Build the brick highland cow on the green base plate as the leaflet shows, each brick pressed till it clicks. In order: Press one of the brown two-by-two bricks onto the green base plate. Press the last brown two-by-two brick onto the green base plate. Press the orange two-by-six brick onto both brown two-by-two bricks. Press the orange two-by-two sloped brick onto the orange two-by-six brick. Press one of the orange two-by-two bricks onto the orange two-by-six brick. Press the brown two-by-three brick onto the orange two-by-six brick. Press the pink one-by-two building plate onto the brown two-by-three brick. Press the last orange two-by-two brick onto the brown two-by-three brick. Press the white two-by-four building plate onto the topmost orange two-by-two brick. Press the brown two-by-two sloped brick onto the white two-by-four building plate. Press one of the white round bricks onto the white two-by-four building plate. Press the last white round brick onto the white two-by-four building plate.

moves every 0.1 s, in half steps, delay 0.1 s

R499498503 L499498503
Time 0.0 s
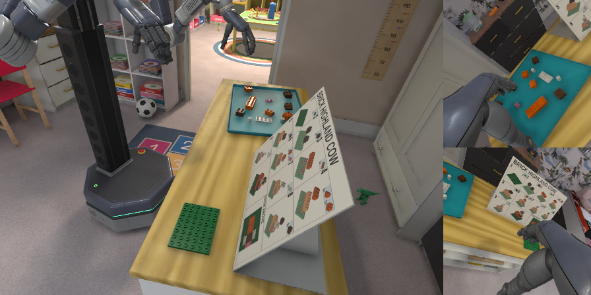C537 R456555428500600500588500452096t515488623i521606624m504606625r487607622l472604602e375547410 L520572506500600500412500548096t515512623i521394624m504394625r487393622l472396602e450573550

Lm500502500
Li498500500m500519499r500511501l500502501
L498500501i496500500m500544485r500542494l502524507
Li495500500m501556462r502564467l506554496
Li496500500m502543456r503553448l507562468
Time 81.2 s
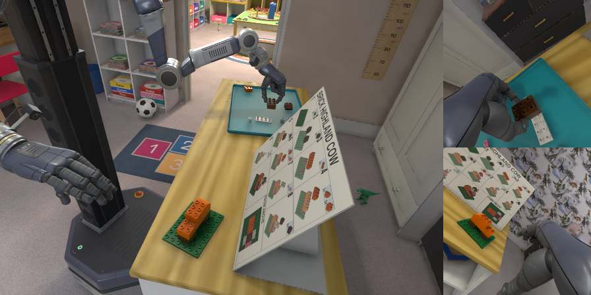C537 R441595333542590486589456486096t515488623i521606624m504606625r487607622l472604602e335514329 L553606463501600500401501515015t515474624i516434625m507455563r490458556l478458551e457588472

L452494403498510501500
L450494404500508500500
L450494404500508500500
L451494406498510501500
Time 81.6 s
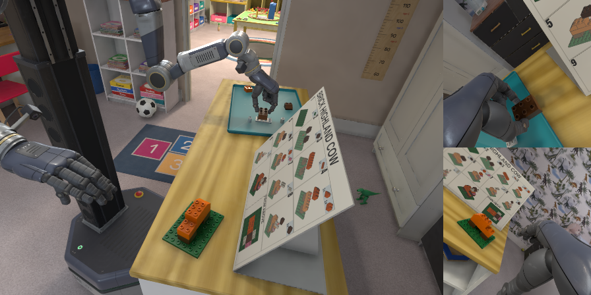C537 R441595333542590486589456486096t515488623i521606624m504606625r487607622l472604602e335514329 L542604441500600501402500521015t516474624i516434625m507455562r490458556l478458551e451589471

L451496406498510501500
L450496404500508500500
L452494403500508500500
L452494403498510501500
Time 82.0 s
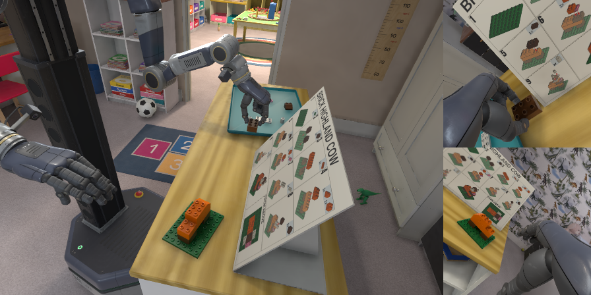C537 R441595333542590486589456486096t515488623i521606624m504606625r487607622l472604602e335514329 L531603419501600500404500528015t516474624i516434625m507455562r490458556l478458551e452589469

L450494404498510501500e531494487
L451494406498508501500
L453492407498508501500
L450494404500510500500
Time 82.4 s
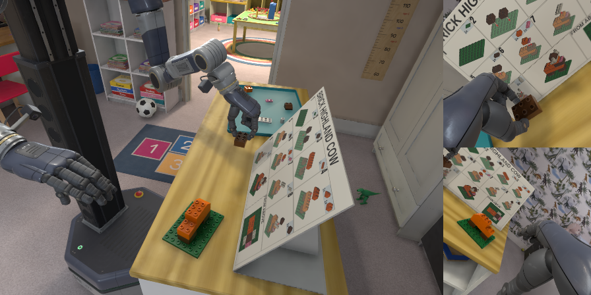C537 R441595333542590486589456486096t515488623i521606624m504606625r487607622l472604602e335514329 L520602398500600500406500534015t516474624i516434625m507455562r490458556l478458551e459587465

L450494404500510500500
L451494406498508501500
L451494406498508501500
L451492406498508501500
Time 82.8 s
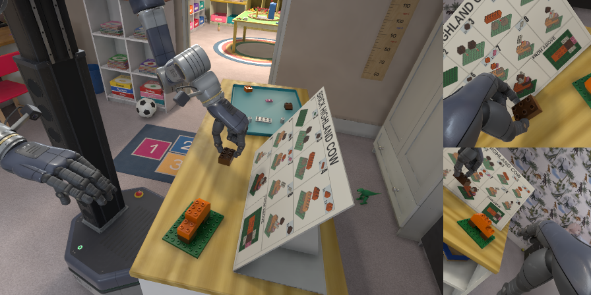C537 R441595333542590486589456486096t515488623i521606624m504606625r487607622l472604602e335514329 L509601376500600500409500540015t516474624i516434625m507455562r490458556l478458551e466583454

L451492406498510501500
L451494406500510500500
L451496406500508500500
L451498406498508501500
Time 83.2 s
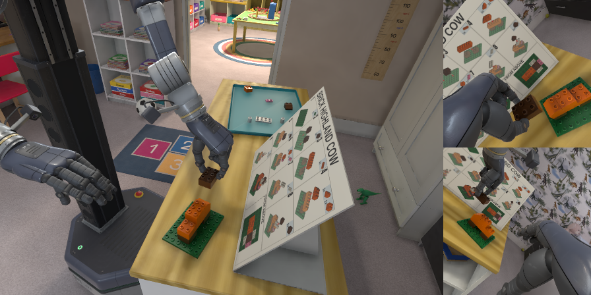C537 R441595333542590486589456486096t515488623i521606624m504606625r487607622l472604602e335514329 L498600354500600501412500547015t516474624i516434625m507455562r490458556l478458551e470575438

L457508416497508499500
L464520431497508499500
L477532457
L490536482
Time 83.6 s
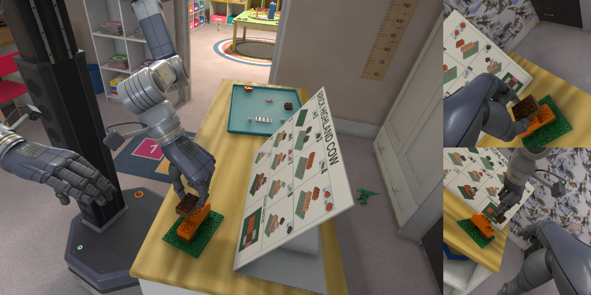C537 R441595333542590486589456486096t515488623i521606624m504606625r487607622l472604602e335514329 L489603336500600500414500552015t516474624i516434625m507455562r490458556l478458551e467569427

L497522497
L499506503
hold
hold
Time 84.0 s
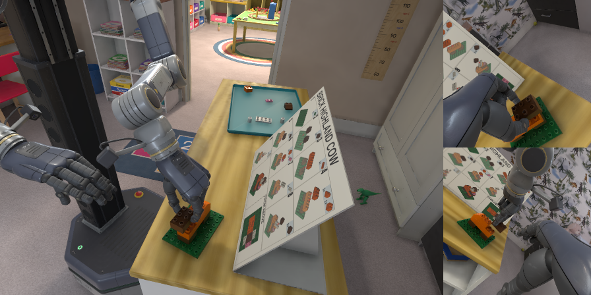C537 R441595333542590486589456486096t515488623i521606624m504606625r487607622l472604602e335514329 L489608335500600499414500552015t516474624i516434625m507455562r490458556l478458551e467569427

hold
hold
L502498506
hold
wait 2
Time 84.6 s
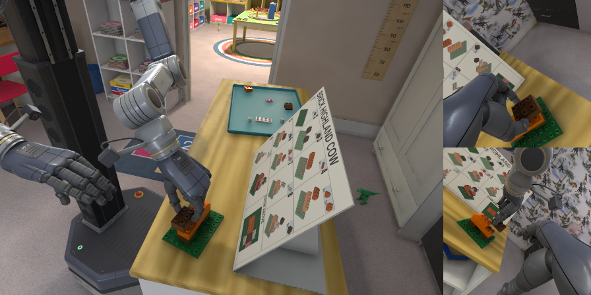C537 R441595333542590486589456486096t515488623i521606624m504606625r487607622l472604602e335514329 L489608335500600499414500552015t516474624i516434625m507455562r490458556l478458551e467570428

L497512503498500501500
L495524504496498502500
L498524505
L499516503
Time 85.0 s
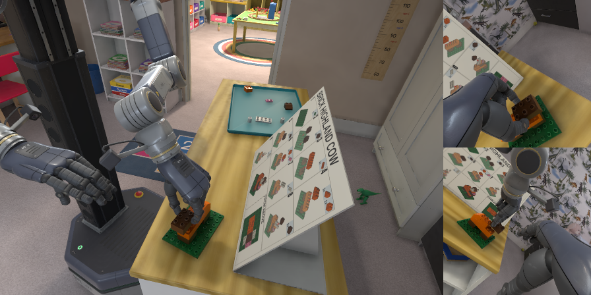C537 R441595333542590486589456486096t515488623i521606624m504606625r487607622l472604602e335514329 L489611335499600498414501551015t516474624i516434625m507455562r490458556l478458551e466571429

hold
L499500503
L499498503
hold
hold
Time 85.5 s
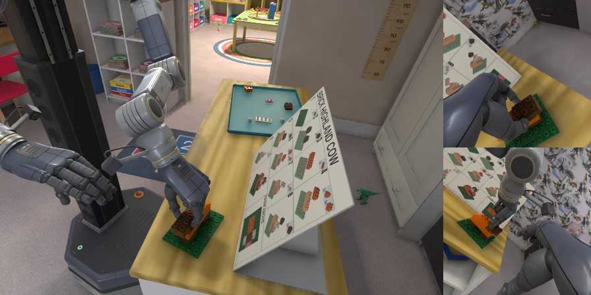C537 R441595333542590486589456486096t515488623i521606624m504606625r487607622l472604602e335514329 L489613335499600498414501551015t516474624i516434625m507455562r490458556l478458551e466571429

L500500504
L502502506498498501500
L502504504
L499504503
L499504503
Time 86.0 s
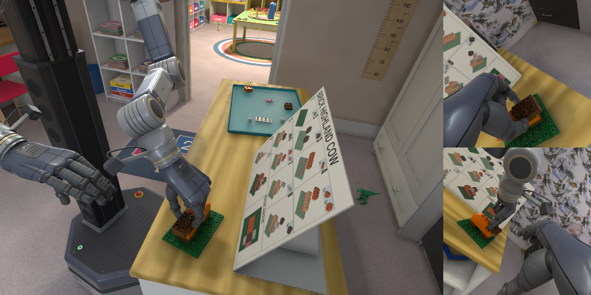C537 R441595333542590486589456486096t515488623i521606624m504606625r487607622l472604602e335514329 L489614335499600497413501550015t516474624i516434625m507455562r490458556l478458551e466571429

L499504503
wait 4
L499502503
hold
hold
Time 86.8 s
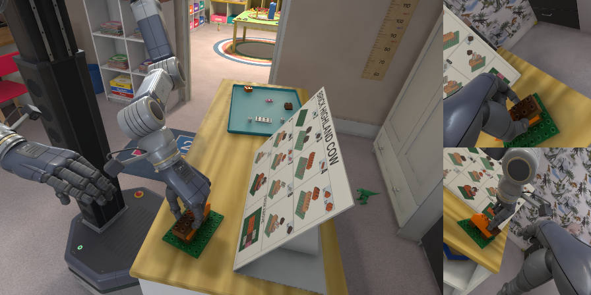C537 R441595333542590486589456486096t515488623i521606624m504606625r487607622l472604602e335514329 L489614335499600497413501550015t516474624i516434625m507455562r490458556l478458551e466571429

L499508503t502477493i503523492r500499500
L497514503t503470489i504529488
L498518505t504469489i505530488
L500520504t504468488i504531487
L500524504
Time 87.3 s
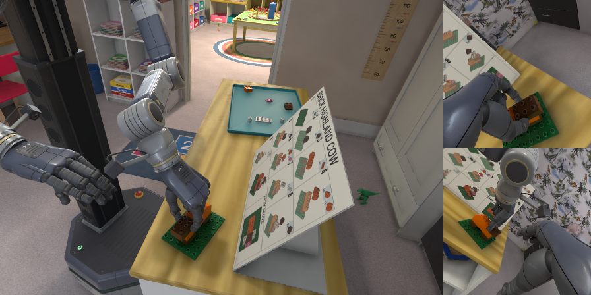C537 R441595333542590486589456486096t515488623i521606624m504606625r487607622l472604602e335514329 L489615335499600496413501550014t516474624i519434625m507455562r490457556l478458551e466572429

L501528508
L502528510t505469488
hold
hold
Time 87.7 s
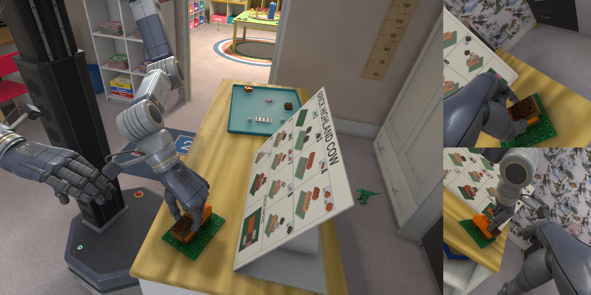C537 R441595333542590486589456486096t515488623i521606624m504606625r487607622l472604602e335514329 L489616334500600496414502551014t513474623i515434625m507455562r490457556l478458551e465571429

L503518512t504476493i504524492
L503510512t501492498i501508498
L502506510t500501500i500499500
L502502510t500502500i500498500
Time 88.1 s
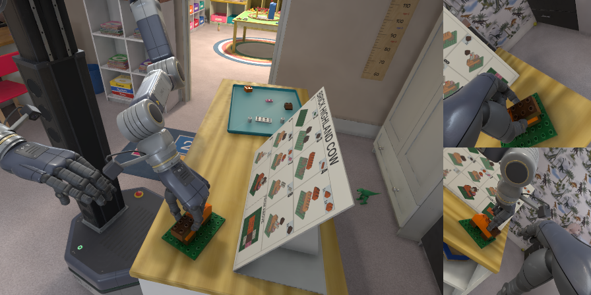C537 R441595333542590486589456486096t515488623i521606624m504606625r487607622l472604602e335514329 L489616335499600497414501550016t513475623i515433625m507455562r490457556l478458551e466572429

Lt500503500i500497500
Lt500504500i500496500
Lt501507500i500493500m500501505r500502503l500502504
Lt502505500m500502507r500503504l500501503
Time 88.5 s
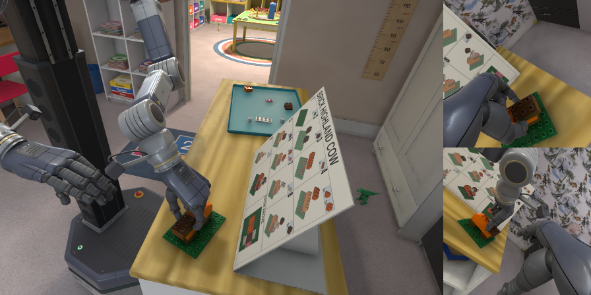C537 R441595333542590486589456486096t515488623i521606624m504606625r487607622l472604602e335514329 L489616336499600497413500550023t513479624i515428625m507455563r490457557l478458551e466572430

Lt502503501m500501508r500502506l501502506
Lm500500506l501500503
Lm500500505r500500502l500500503
L500496500r500500502l500500502
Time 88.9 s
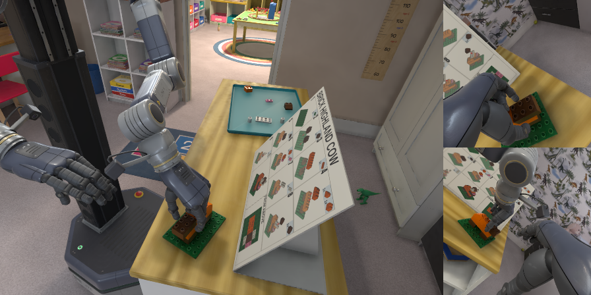C537 R441595333542590486589456486096t515488623i521606624m504606625r487607622l472604602e335514329 L489616336499600497413501550027t515482624i515424625m507456572r490459562l478460557e466572430

Lr500500502
L499498503
Lr500500502l500500501
Lr500500502
Lt500501500i500499501
Lt500507501i500491502
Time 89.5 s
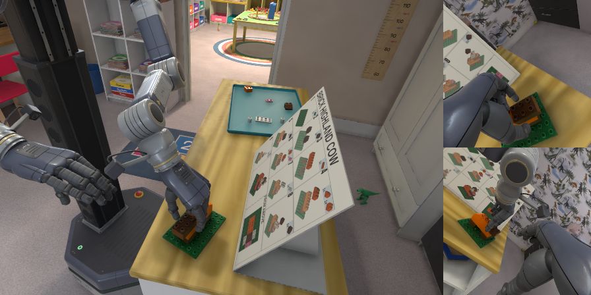C537 R441595333542590486589456486096t515488623i521606624m504606625r487607622l472604602e335514329 L489616335499600497413501550027t515482624i515424625m507457574r490460566l478460559e466572430

Lt500517501i500481501
Lt500523500i500476499l501501501
Lt501523498i501479497m500500501
hold
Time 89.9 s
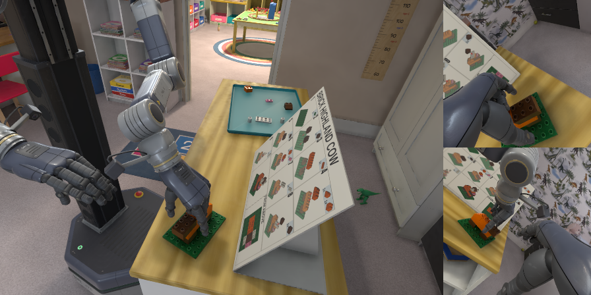C537 R441595333542590486589456486096t515488623i521606624m504606625r487607622l472604602e335514329 L489616335499600497413501550062t515505625i515399625m507457574r490459566l479461560e466572430

Lt500507498
hold
hold
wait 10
L501476506t500489501i499507501e511494500
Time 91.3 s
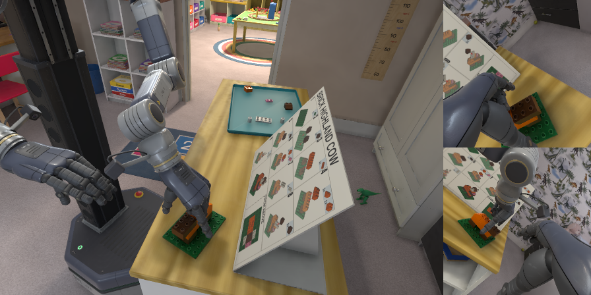C537 R441595333542590486589456486096t515488623i521606624m504606625r487607622l472604602e335514329 L489616335499600497413501550071t515512623i516395624m507457575r490459566l479461560e466572430

L504454515t500484500i499512501
L516454541500496500500t500485498i500512501
L529468572500492500500t500489493i500507499
L538482593500492500500t500488486i500508491
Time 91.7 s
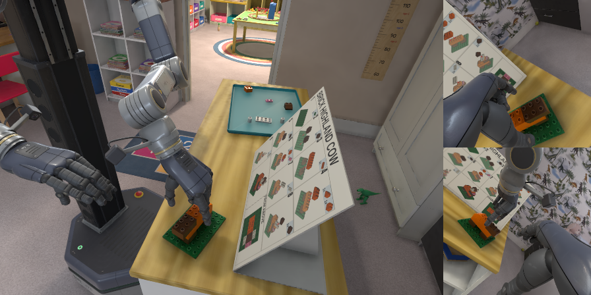C537 R441595333542590486589456486096t515488623i521606624m504606625r487607622l472604602e335514329 L492608342499600497412501548048t515496623i515409626m507457575r490459566l479461560e468575436

L539496601502492499500t501490485i500510485
L540502603502490499500t500495491i501511483
L542506604503490501500t500499497i501505494
L542506604500490500500t500493497i500503503m500500498r500500499l500500499
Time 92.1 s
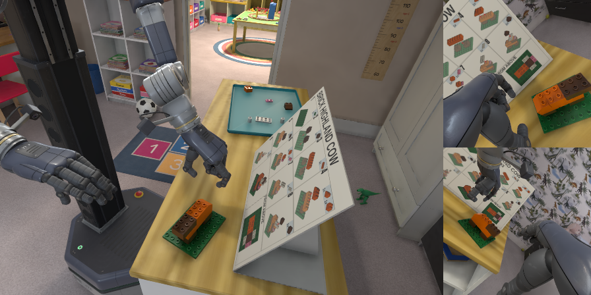C537 R441595333542590486589456486096t515488623i521606624m504606625r487607622l472604602e335514329 L501607363500600497409501542031t516485608i516421610m507457575r490459566l479461560e465583452

L542506602500490500500t500498498i500501499m499500500r500501500l500500499
L542504602502490499500t500496500i500505497m500500499r500500499
L542504604502490499500t501491499i502512492m500500497r500500497l500499498
L541506604502490499500t500500499i500498499m500500501r500500501l500500501
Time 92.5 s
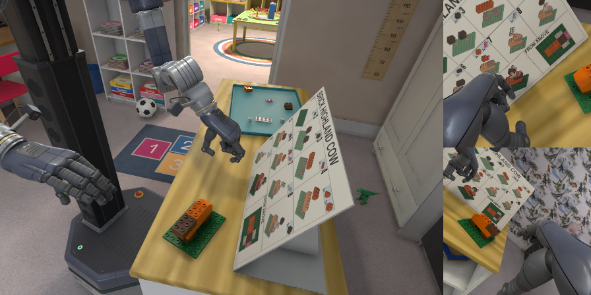C537 R441595333542590486589456486096t515488623i521606624m504606625r487607622l472604602e335514329 L510608386500600498406501535025t516481607i516425609m506457574r490460565l479461559e456588465

L540506603502490499500t501503499i500496499m500500501
L542506602500490500500t500506500r500500502
L542506602500488500500i500498499
L542506604502488499500
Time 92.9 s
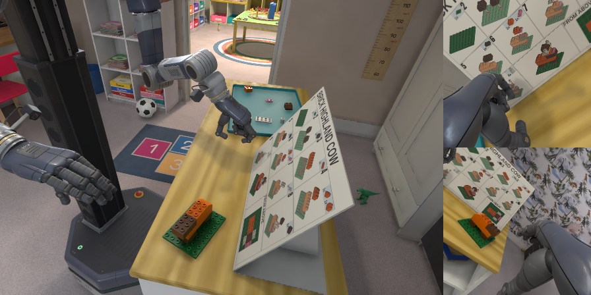C537 R441595333542590486589456486096t515488623i521606624m504606625r487607622l472604602e335514329 L520610409500600498404500527027t516482606i516423608m506457574r490460566l479461560e445589472

L542506604502490499500
L540506603500490500500
L540504603500490500500
L542504602502490499500
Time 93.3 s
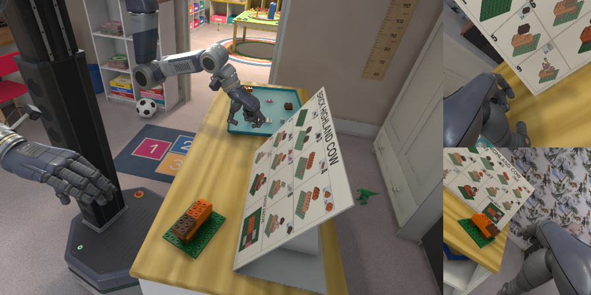C537 R441595333542590486589456486096t515488623i521606624m504606625r487607622l472604602e335514329 L529611431500600498402500520027t516482607i516423607m506457574r490460566l479461560e440589473

L542506604502490499500
L542506604502490499500
L542504602500490500500
L540504603500490500500
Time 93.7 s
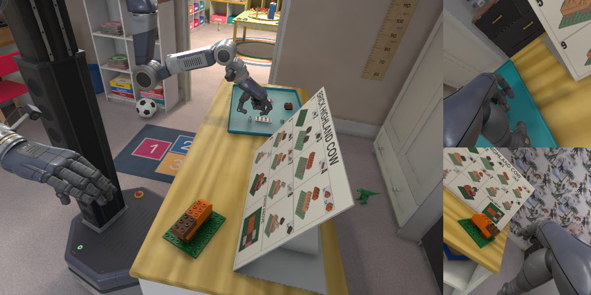C537 R441595333542590486589456486096t515488623i521606624m504606625r487607622l472604602e335514329 L538612454500600499401500512027t516482607i516423607m506457574r490460566l479461560e443589472

L540504603502490499500
L540504603502490499500
L542504602500490500500
L542506602500490500500
